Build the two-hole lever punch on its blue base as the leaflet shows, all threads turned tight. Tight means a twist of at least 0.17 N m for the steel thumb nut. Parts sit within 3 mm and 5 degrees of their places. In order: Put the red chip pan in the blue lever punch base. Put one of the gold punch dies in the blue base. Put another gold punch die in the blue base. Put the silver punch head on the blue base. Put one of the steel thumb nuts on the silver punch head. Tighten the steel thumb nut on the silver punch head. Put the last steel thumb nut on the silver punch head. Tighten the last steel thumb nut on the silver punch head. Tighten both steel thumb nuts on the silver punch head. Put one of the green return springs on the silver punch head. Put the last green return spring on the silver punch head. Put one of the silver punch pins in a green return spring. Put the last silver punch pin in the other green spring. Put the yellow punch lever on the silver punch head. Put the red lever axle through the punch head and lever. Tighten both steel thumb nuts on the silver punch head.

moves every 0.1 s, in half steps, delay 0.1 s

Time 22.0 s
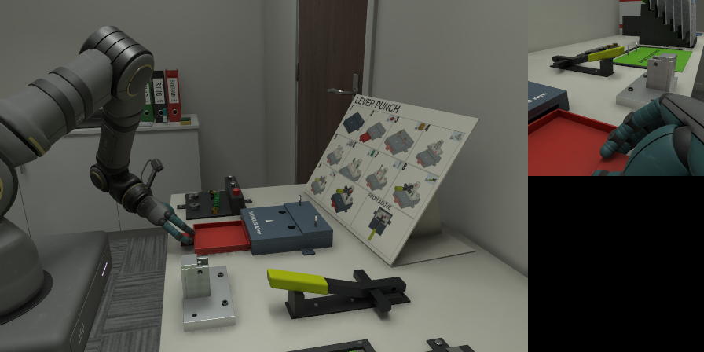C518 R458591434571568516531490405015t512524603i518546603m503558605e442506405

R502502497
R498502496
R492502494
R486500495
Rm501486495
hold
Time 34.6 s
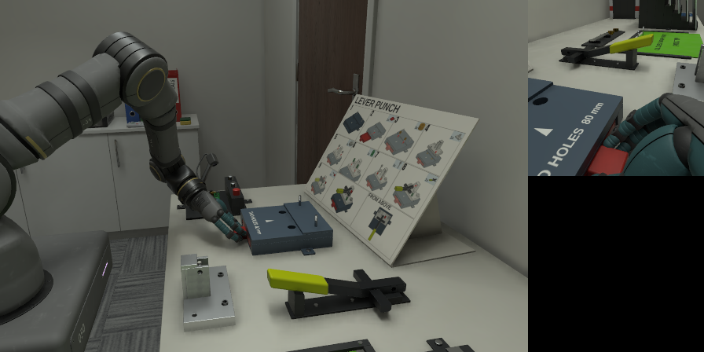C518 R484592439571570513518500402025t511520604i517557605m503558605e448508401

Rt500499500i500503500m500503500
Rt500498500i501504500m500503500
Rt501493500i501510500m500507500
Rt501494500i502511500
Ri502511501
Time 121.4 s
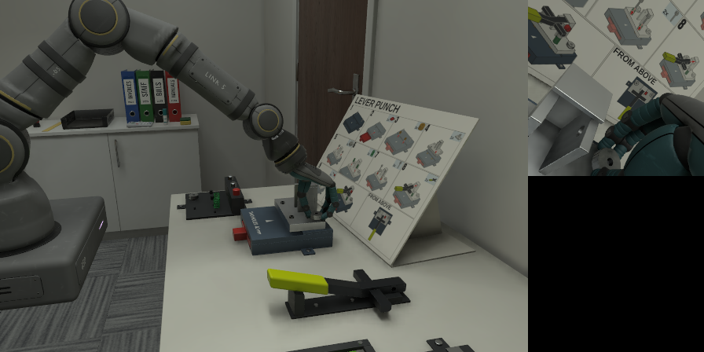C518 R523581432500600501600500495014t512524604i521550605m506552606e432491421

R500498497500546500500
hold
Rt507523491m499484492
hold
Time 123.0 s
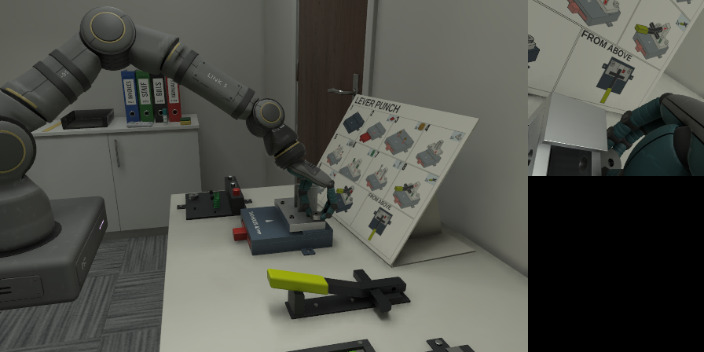C518 R524581433500600501592500460014t513524604i521549605m507554606e429497435

Rt498499500i500501500m502501500
Rt499498500i500501500m501501500
Rt499498500i500502500m501502500
Rt500498500i500502500m500502500
Rt500493500i500511499m499508499
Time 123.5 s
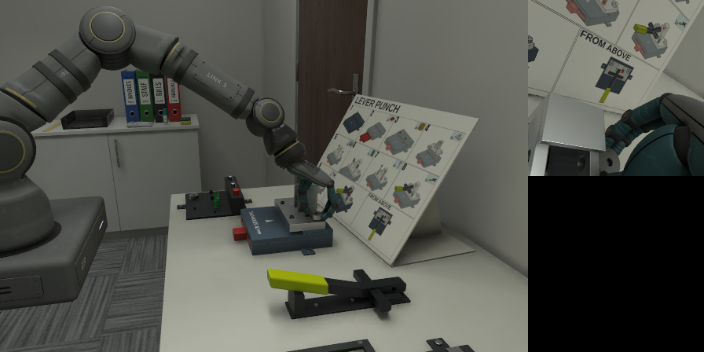C518 R523580432500600501591500459020t511522604i521551605m509556606e429496435

Rt501493500i500514499m498508499
Rt501495500i499512499m498506499
Ri499505500m498502500
Ri499500501
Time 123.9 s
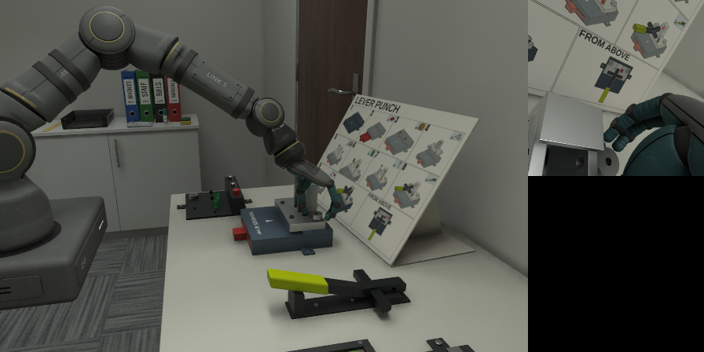C518 R523580432500600501591500459036t512516604i521564605m507564605e429496435

hold
Rt501500500
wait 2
R501464498
R502428501
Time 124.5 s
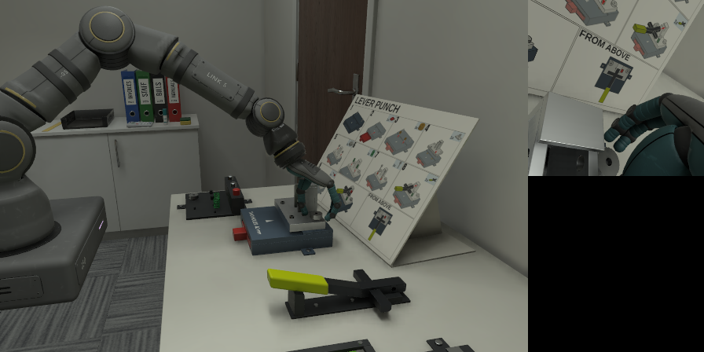C518 R523580432500600501591500459036t513515604i520564606m506564605e429496435

R498392513500502500500
R490380532500504500500
R468404566499510502500
R444438595499516502500
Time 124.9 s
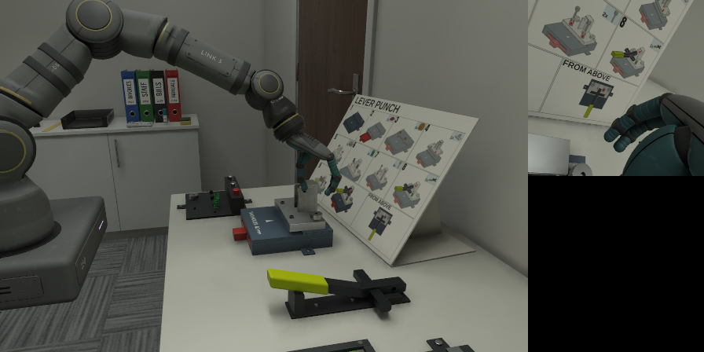C518 R523567434500600501591500459036t513515604i520564606m506564605e426492433

R424468618499520502500
R415482626500520500500
R409488624500520500500
R404492621500522500500
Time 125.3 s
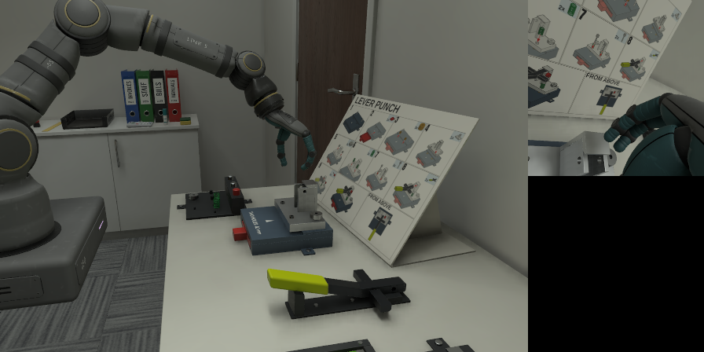C518 R512559453500600501586500449036t513515604i520564606m506564605e417490438

R397494613500522500500
R389496608500522500500
R380498599500520500500
R375500590500520503500
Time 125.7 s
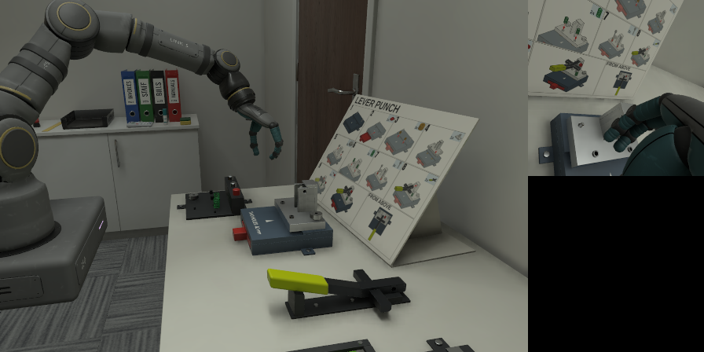C518 R496558471501600501580500440036t513515604i520564606m506564605e408492445

R369504581500520503500
R365506576500518503500
R363508572500518500500
R362512566500518500500
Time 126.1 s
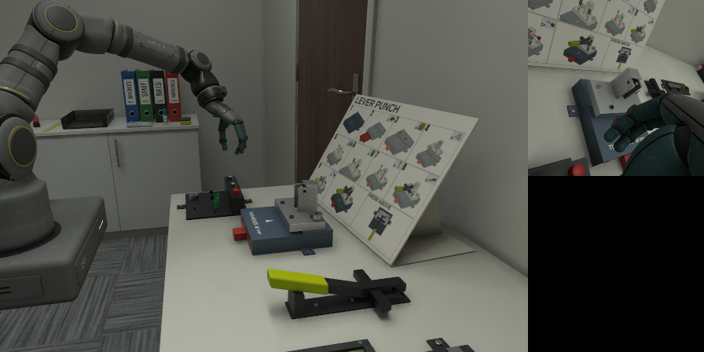C518 R475559484500600501573501432036t513515604i520564606m506564605e399492448

R372536556500516500500
R387564545499514502500
R418596525
R447614509
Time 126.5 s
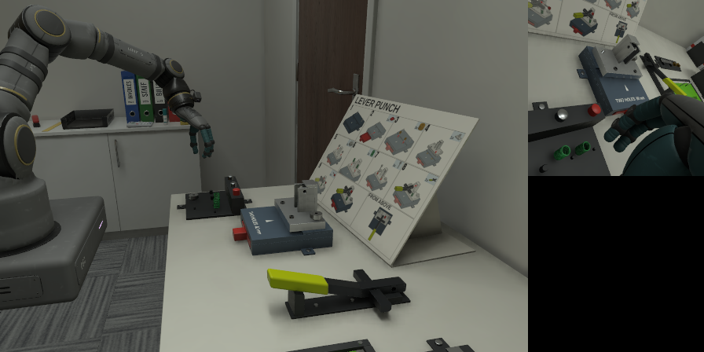C518 R455565493500600501567500426036t513515604i520564606m506564605e390494451

R473610496
R489592495502502501500
R498560496
hold
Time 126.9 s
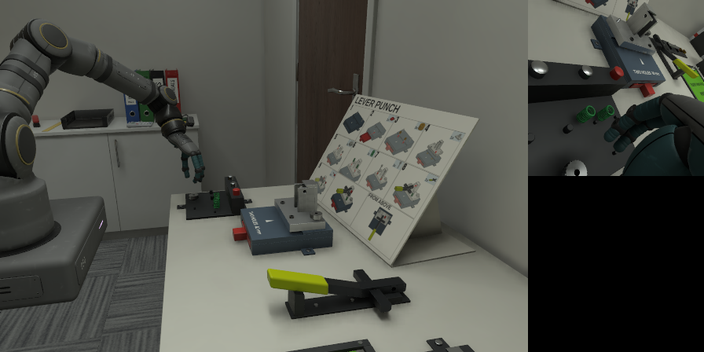C518 R450581494500600500566500425036t513515604i520564606m506564605e388500455

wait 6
R502498497
hold
hold
hold
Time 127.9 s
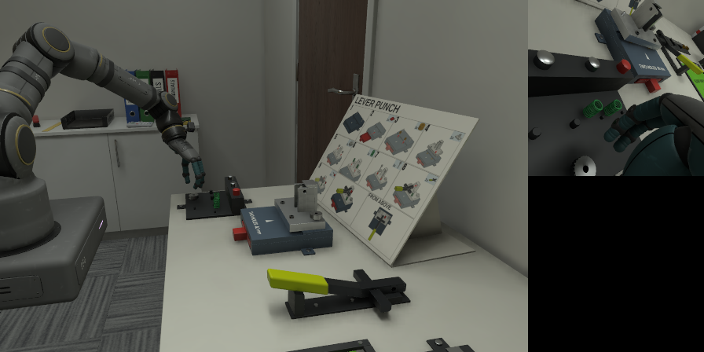C518 R450584494500600501565501424036t513515604i520564606m506564605e388501456

hold
R503518500
R503538500498498499500
R503550500
R503548500
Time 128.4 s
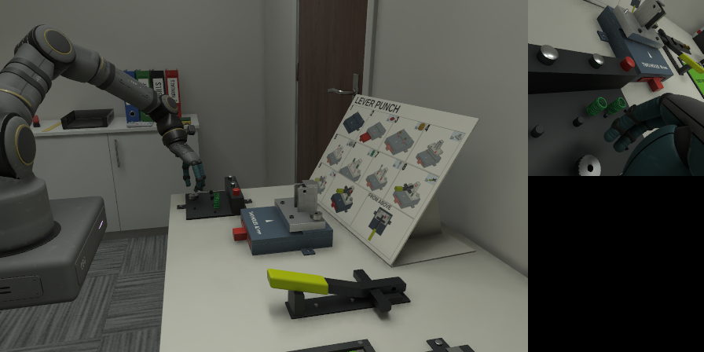C518 R450587494500600500566500425036t513515604i520564606m506564605e388502457

R501534498
hold
R501506498
hold
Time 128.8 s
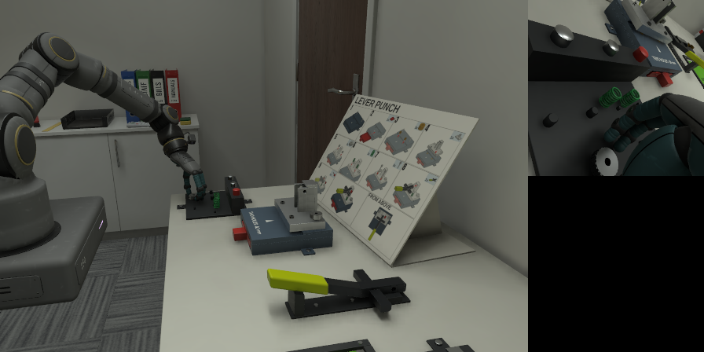C518 R451592494500600500566500425036t513515604i520564606m506564605e389506459

hold
Rt500502500i500496500m500497500
Rt500505500i500494500m500495500
Rm500495500
Rt500504500i500494500m500495500
Rt500504500i500494500m500495500
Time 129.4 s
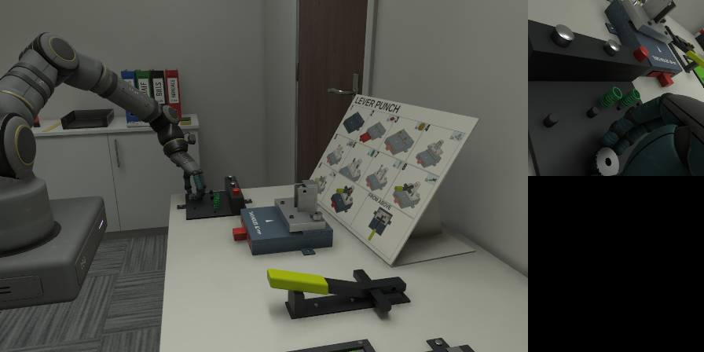C518 R451592494500600500566500425027t513519604i520558606m506559605e389506459

Ri500494500m500495500
Rt500504500i500494500m500495500
Rt500504500i500494500m500495500
Rt500499500i500494500m500494500
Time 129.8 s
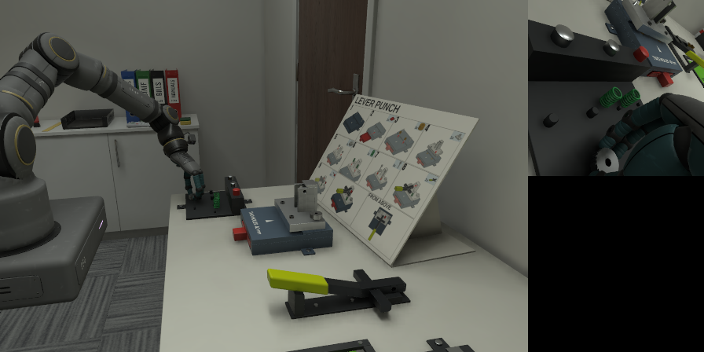C518 R451592494500600500566500425019t513522604i520552606m506554606e389506459

Rt500503499i499498499m499498499
Rt500509498i499496498m499497498
Rt501516496i498495497m499495497
R501494498
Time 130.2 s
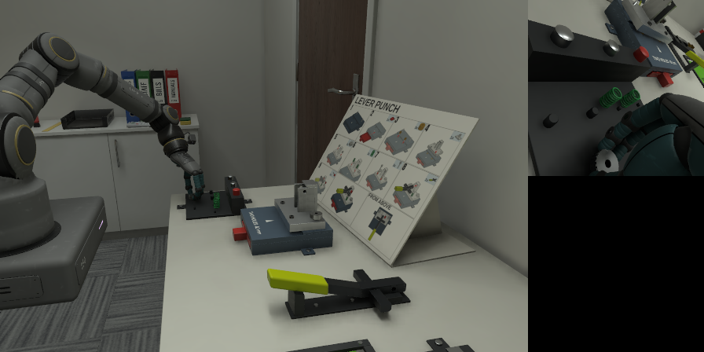C518 R451592494500600500566500425017t513522604i520550605m505553605e389506459

R506466495500496500500i499493498m500493497
R513434492500490500500
R528418485500476500500
R542418479500462500500
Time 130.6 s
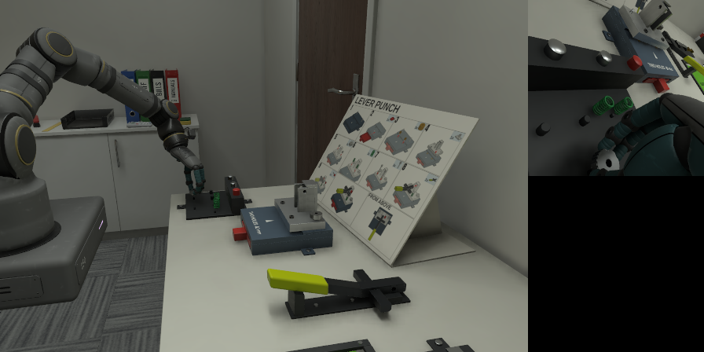C518 R452587493500600500568500427015t513523604i520550605m505552605e388503458

R554426472500452500500
R558432470500448500500
R559440468500448500500
R559450468500448500500
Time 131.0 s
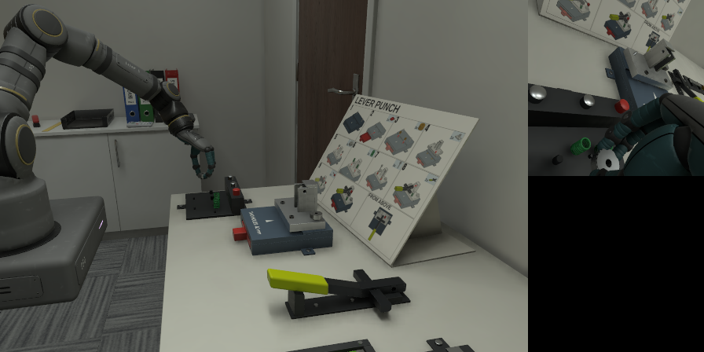C518 R458577490500600500582500443015t513523604i521550605m506552605e389494450

R561460470500448500500
R562468468500446500500
R562476468500446500500
R561484470500446500500
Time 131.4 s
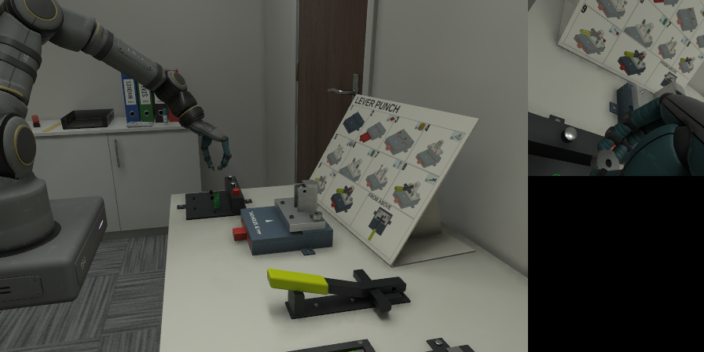C518 R469569485500600500596500472015t513523604i521550605m506552605e392486443

R561490470500448500500
R561494470500448500500
R559496468500448500500
R559498468500448500500
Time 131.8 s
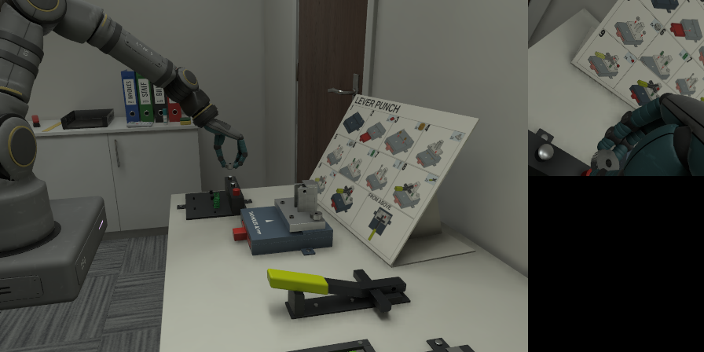C518 R477568481500600500600500496015t513523604i521550605m506552605e397482436

R559498468501446498500
R561498470501446498500
R562498468501446498500
R562498468500446500500
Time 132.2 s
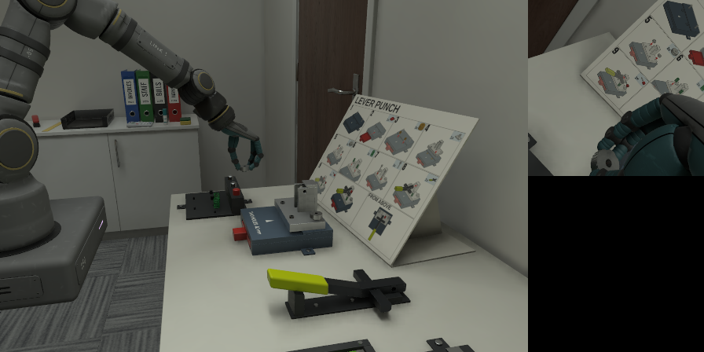C518 R487568476500600500596500529015t513523604i521550605m506552605e406480430

R562498468500448500500
R562498468500448500500
R562496468502446501500
R562496468503446500500
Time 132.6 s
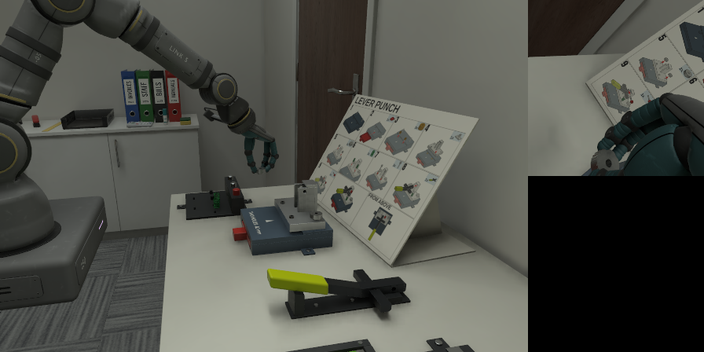C518 R495568472500600499586500551015t513523604i521550605m506552605e418481420

R562496468503446500500
R562496468503446500500
R562496468503446500500
R562500468503446500500
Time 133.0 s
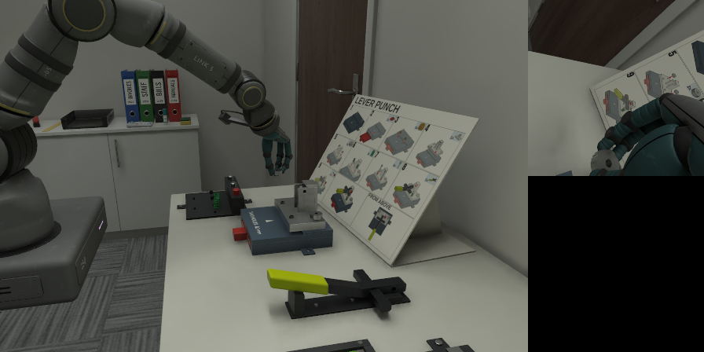C518 R506568467500600499565501576015t513523604i521550605m506552605e430486408

R560514467501446498500
R556530469500448500500
R545546475500458500500
R532552483500472500500
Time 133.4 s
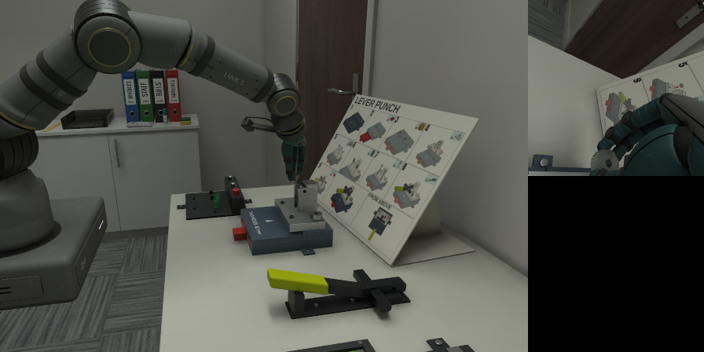C518 R514569463500600500544500590015t513523604i521550605m506552605e441496401

R517542490
R508524496501494498500
hold
R501502498
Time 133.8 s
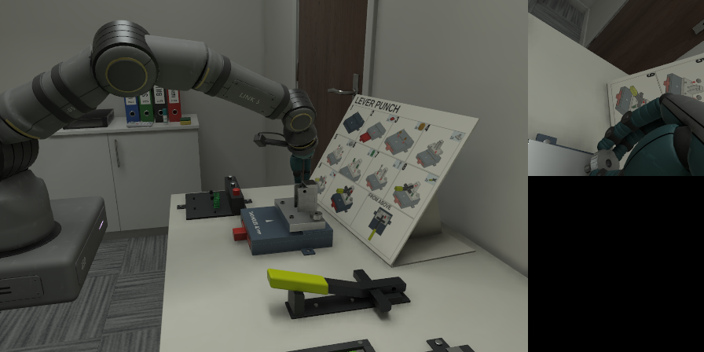C518 R518576460500600500532500595015t513523604i521550605m506552605e447505400

R500500497500500500500
hold
R498500499
R496504502
R495508504498500499500
R493510503
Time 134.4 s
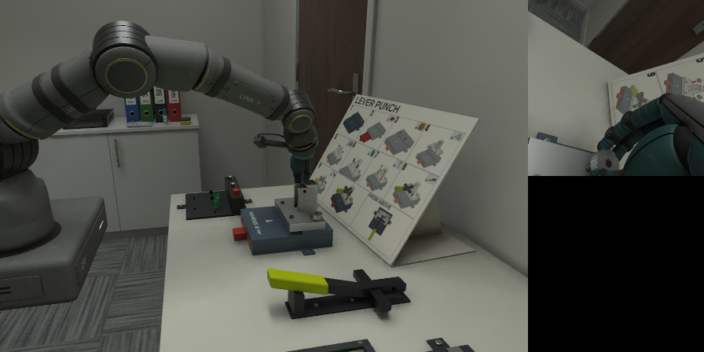C518 R518577460500600500532500595015t513523604i521550605m506552605e447505400

R497512500
R498512499
R500512500500514500500
R500508500500538500500
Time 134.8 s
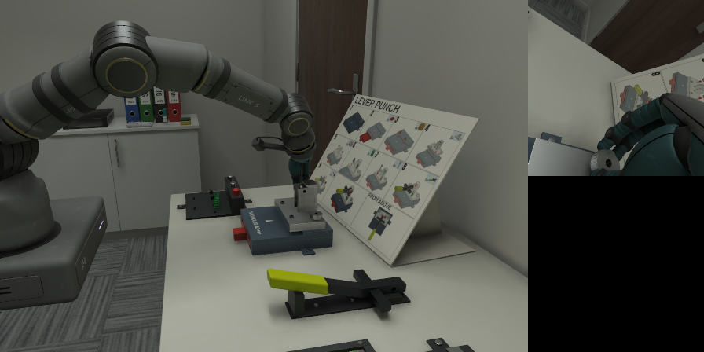C518 R517578461501600499532500595015t513523604i521550605m506552605e447505400

R500504500500562500500
R500502500498578499500
R501502498498584499500
R501502498498586499500
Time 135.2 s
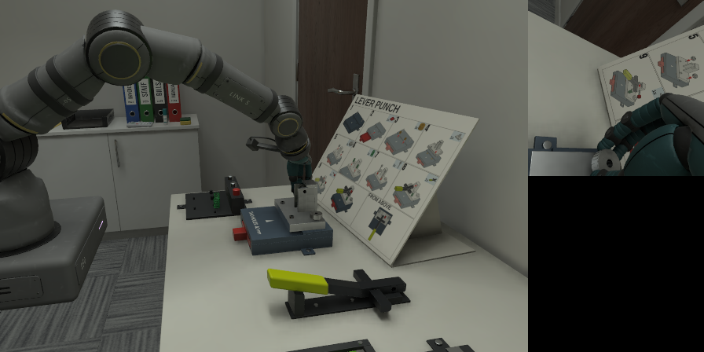C518 R517579461501600499555500584015t512523604i520549605m506552605e444499403

R501502498500586500500
R502502497500586500500
R502502497500588500500
R501502496498588499500
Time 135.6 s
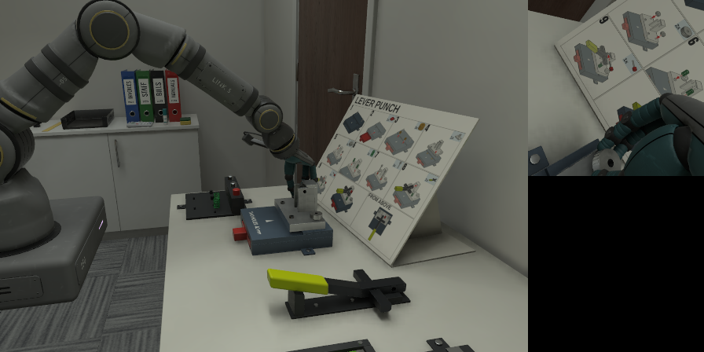C518 R518580461500600498583501555015t512524604i521549605m506553605e435493417

R501500496498588499500
R502500497498588499500
R501498498498574499500
R501498498497548498500t503513496i498492497
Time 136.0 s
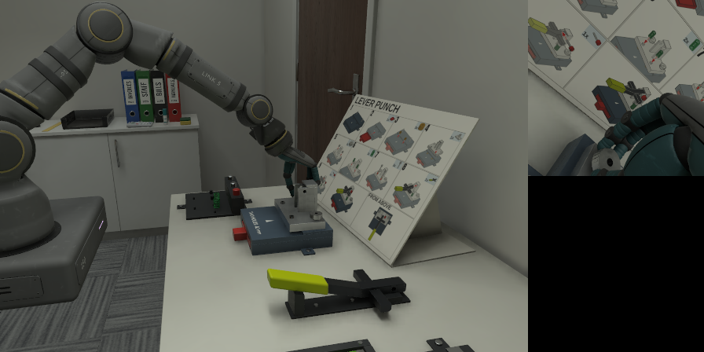C518 R518580461499600499599501512015t512524604i521550606m506553605e427495436

hold
R500500497498508499500
hold
hold
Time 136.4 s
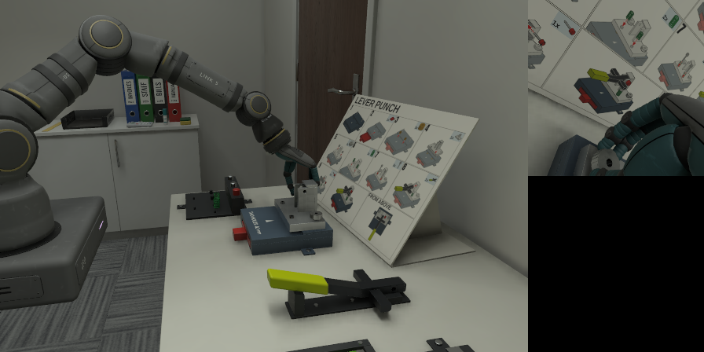C518 R518579461499600498599500485015t513524604i521550605m506553605e423499443

Rt501510497i498494498m500495498
Rt500503499i499498499m500498499
Rt500499500i500501500m500501500
Rt500499500m500501500
Rt500498500i500502500m500502500
Rt500498500i500502500m500502500
Rt500494500i500507500m500506500
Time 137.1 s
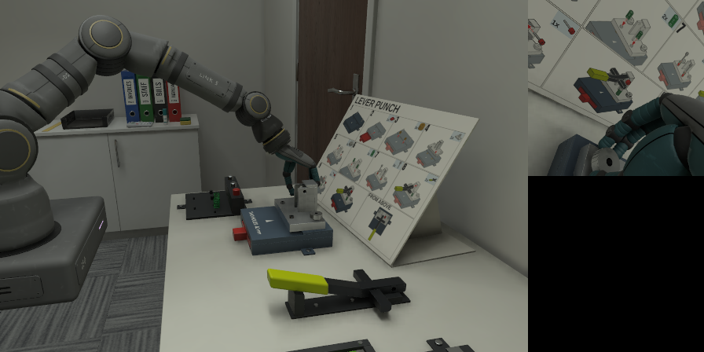C518 R518579461499600498599500485020t513521604i521552606m506555605e423499443

Rt500492500i500513499m500508500
Rt500495500i500510499
Ri499506500
hold
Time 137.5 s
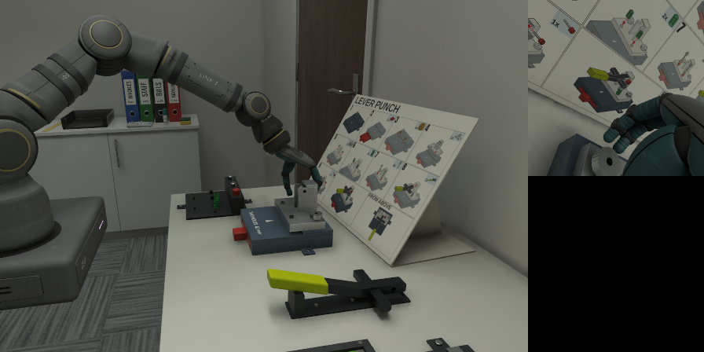C518 R518580461499600498599500485035t513515604i521563605m506563605e423499443

hold
R503500502
R517500514503498500500
R533502526503496500500
R548502519503492500500
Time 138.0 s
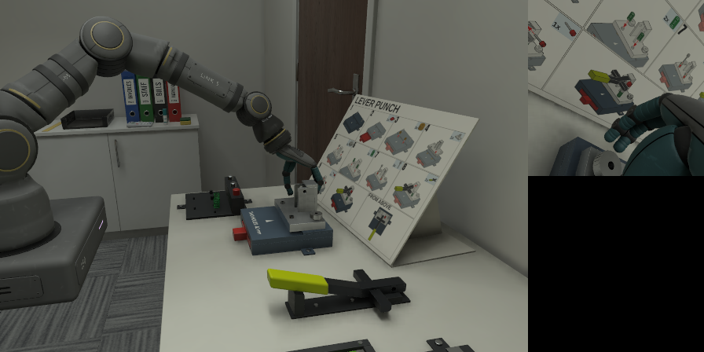C518 R518580461499600499599500485036t513515604i520564606m506563605e424500443

R554502504503492500500
R548500478503492500500
R532500462500492500500
R508498454500492500500
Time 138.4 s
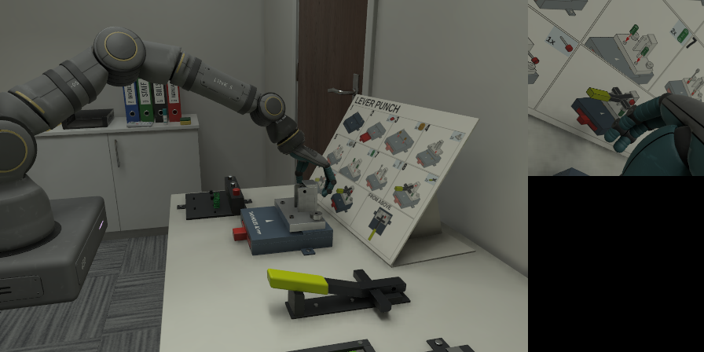C518 R527580463499600500599501490036t515515604i520564606m506563605e430504442

R485498452500490500500t496500501
R464500467500490500500t493498501
R449502488500490500500t492494501
R453502518500490500500t494491501
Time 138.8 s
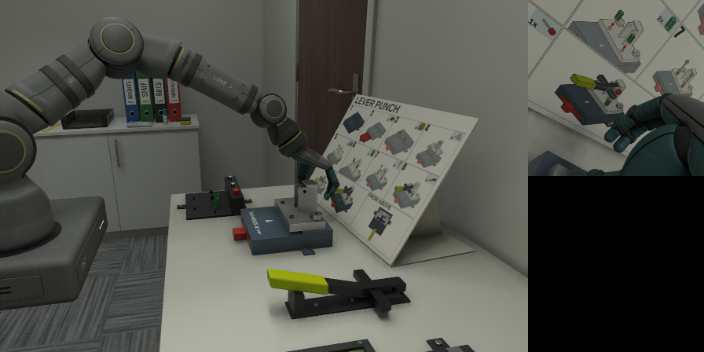C518 R525580456500600500600500494030t513521604i520564606m506563605e430501438

R466500537500490500500t498491501
R494500547500492500500t501494500
R518500544500492500500t503497500
R536500528500492500500t503499500
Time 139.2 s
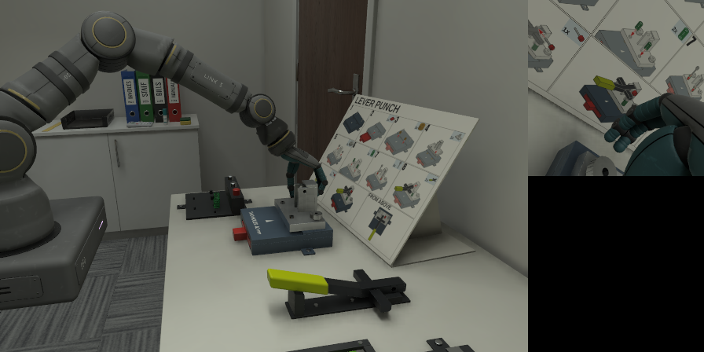C518 R521580462500600500600500499040t508511605i520564606m506563605e427498439

R545500505500492500500t503502500
R541500480502492501500t502505500
R528500461500492500500t501506499
R505500452500490500500t498507499
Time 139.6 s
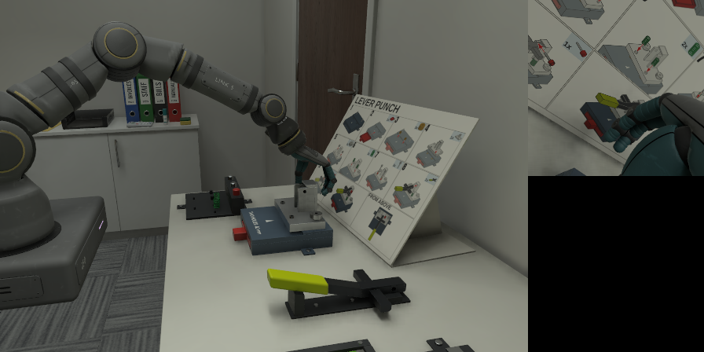C518 R526580464500600500600500503042t515509605i520564606m506563605e431502438

R483500451500490500500t494507499
R463500466500490500500
R451502490500490500500t490495500
R454502519500490500500t493492501
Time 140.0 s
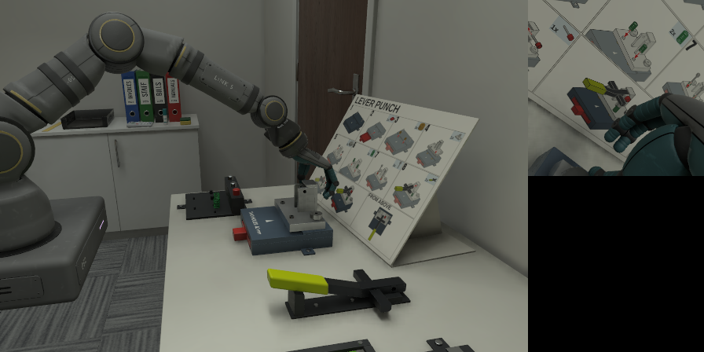C518 R525580457500600500600500508027t514524603i520564606m506563605e432499433

R468502541500490500500t497490501
R494500547500492500500t500491501
R516500546500492500500t504493501
R536500528500492500500t507498501
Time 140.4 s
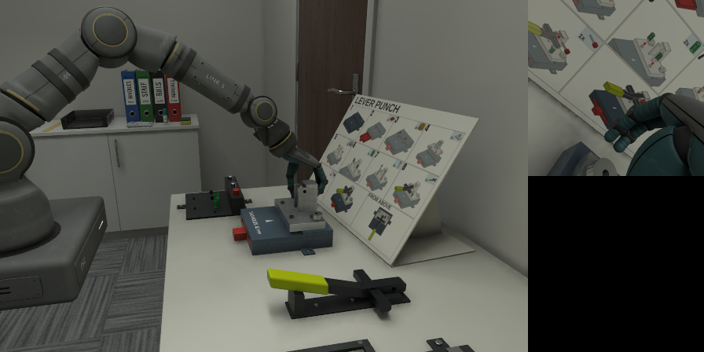C518 R521580462500600500599500513040t505511604i520564606m506563605e429496434

R547500506500492500500t508503501
R541500480502492501500t507508501
R529498459500492500500t503511500
R503500451500490500500t499511500
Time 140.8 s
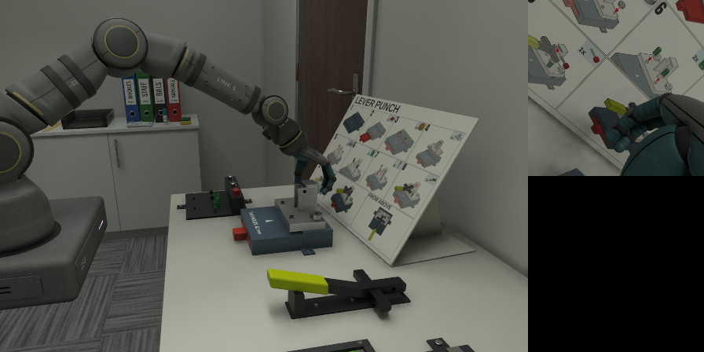C518 R526580465500600500599500517045t516506605i520564606m506563605e434501434

R480500452500490500500t495509500
R460502469500490500500t493503500
R449504493500490500500t491495501
R455504522500490500500t491490501
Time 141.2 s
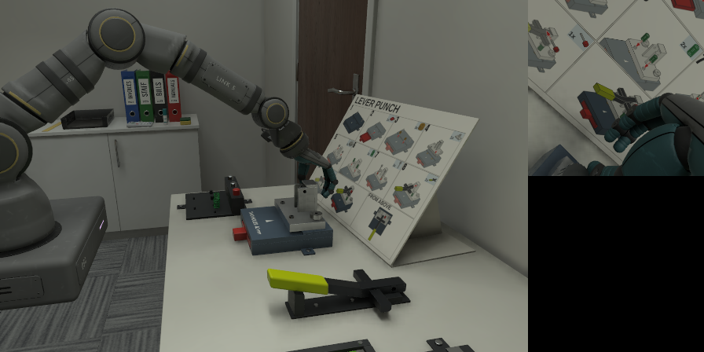C518 R525580458500600500598500521023t516528603i520564606m506563605e434497429

R467504543499490502500t494486502
R493502551499490502500t500484502
R517500549500490500500t506489501
R538500529500492500500t510496501
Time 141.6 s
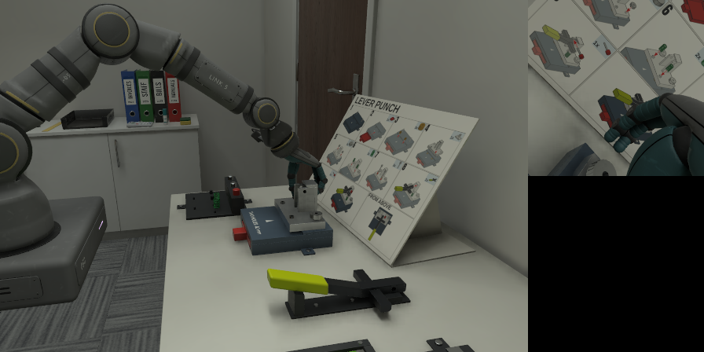C518 R521580463499600499596501526041t503510604i520564606m506563605e432495429

R547500504503492500500t510503501
R541500477503492500500t507509500
R526500457501492498500t502511500
R499500450500490500500t497512499
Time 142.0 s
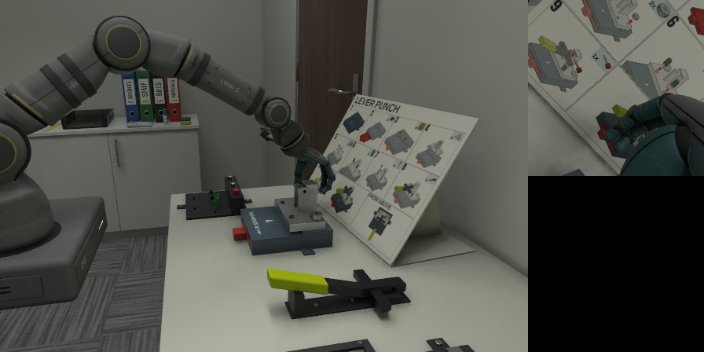C518 R526580465499600500595501531045t521506605i520564606m506563605e436500429

R478500452498490499500t494510500
R460502469499490502500t490503500
R450504494499490502500t490494502
R455504522499490502500t488486503
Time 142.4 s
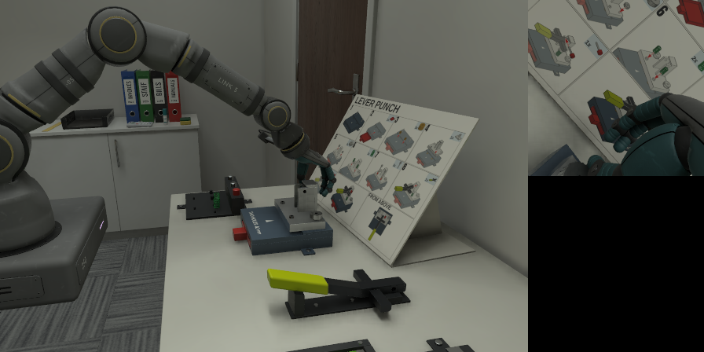C518 R525580459500600500594500534019t519532601i520564606m506563605e436496424

R468504541499490502500t490479504
R490504549499490502500t495473504
R510504544500490503500t499470504
R525504527502490501500t507468504
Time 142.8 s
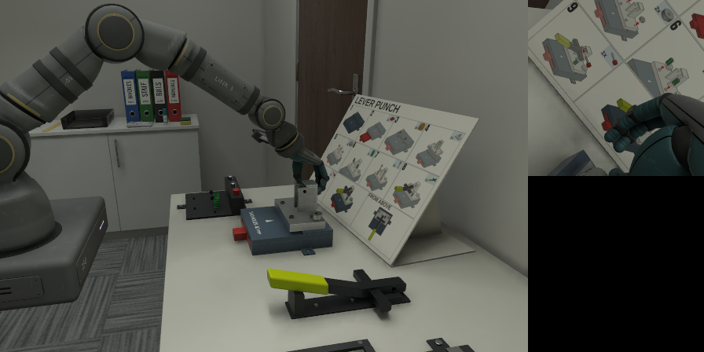C518 R522579463500600500592500538019t500532600i520564606m506563605e435495424

R531504505502492501500t513471504
R523506482502492501500t518475503
R509506463500492500500t521481502
R486506458500492500500t519485501
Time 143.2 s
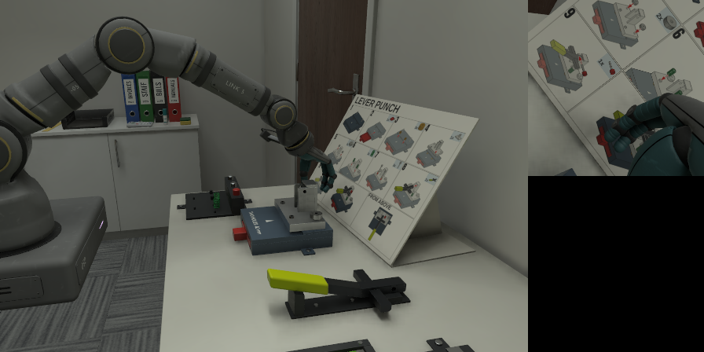C518 R528579465500600500590500544041t503510604i520564606m506563605e439500423

R464504465500492500500t517489500
R446502483502492501500t513494499
R441498500500492500500t509501499
R455500505t495512500
